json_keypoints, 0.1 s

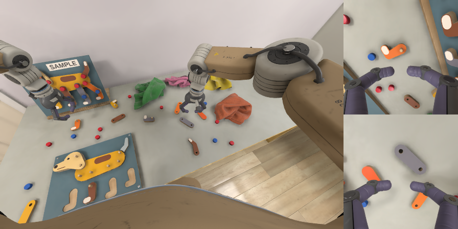R 478 -104 57, 0 0 -100, -2 100 0, 31, tips 0 -24 130, 0 24 130. L 444 513 84, 0 0 -100, 100 -4 0, 20, tips 0 18 130, 0 -19 131. Base. Head 0 53. Camera 99 3 553, 59 0 -81, 0 -100 0
{"right": {"points": [478.0, -104.4, 177.1, 478.8, -129.8, 57.1, 477.8, -78.9, 57.1], "thumb": [0.0, -24.0, 130.2], "index": [0.0, 23.5, 130.4]}, "left": {"points": [443.9, 513.0, 203.6, 464.1, 512.1, 83.6, 423.8, 513.6, 83.5], "thumb": [0.0, 18.4, 129.6], "index": [0.0, -18.6, 130.9]}, "base": [0.0, 0.0, 0.000], "head": [0.002, 0.931]}

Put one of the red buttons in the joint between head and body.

{"right": {"points": [477.7, -104.3, 177.3, 478.5, -130.0, 57.3, 477.4, -78.7, 57.3], "thumb": [0.0, -24.1, 130.9], "index": [0.0, 23.6, 130.3]}, "left": {"points": [443.3, 513.0, 203.8, 463.6, 512.1, 83.8, 423.3, 513.6, 83.8], "thumb": [0.0, 18.7, 129.6], "index": [0.0, -18.5, 130.9]}, "base": [5.0, -18.6, -0.102], "head": [0.004, 0.931]}
